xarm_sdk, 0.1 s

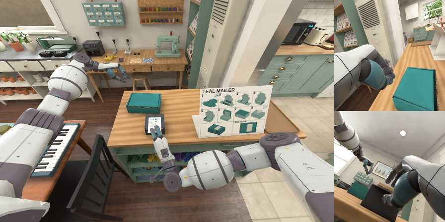R 501 112 76, 86 39 -31, 28 13 95, 32, tips 22 32 153, 34 85 154, 9 84 154. L 830 377 201, -2 -51 -86, -64 66 -38, 0, tips 21 -54 151, 32 -62 154, 7 -61 153. Base. Head 6 46. Camera 121 8 660, 69 7 -72, 10 -99 0
right.set_servo_cartesian([501.1, 112.4, 76.5, 108.2, 0.1, 114.5])
right.set_gripper_position(227)
right.move_thumb(21.5, 32.3, 153.1)
right.move_index(33.7, 85.0, 154.4)
right.move_middle(9.1, 83.8, 154.0)
left.set_servo_cartesian([829.9, 377.5, 201.0, -156.2, -20.3, -144.5])
left.set_gripper_position(0)
left.move_thumb(20.6, -54.1, 151.3)
left.move_index(32.0, -62.2, 154.2)
left.move_middle(6.7, -60.5, 152.7)
base.move(0.0, 0.0, 0.0)
head.move(5.8, 45.9)

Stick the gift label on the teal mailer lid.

right.set_servo_cartesian([509.8, 116.2, 76.3, 108.3, 0.1, 114.5])
right.set_gripper_position(174)
right.move_thumb(21.6, 36.1, 153.0)
right.move_index(33.6, 78.8, 154.4)
right.move_middle(9.1, 80.4, 154.0)
left.set_servo_cartesian([829.8, 377.5, 201.3, -156.1, -20.3, -144.5])
left.move_thumb(26.1, -82.3, 137.6)
left.move_index(28.0, -41.5, 144.0)
left.move_middle(6.9, -52.5, 148.6)
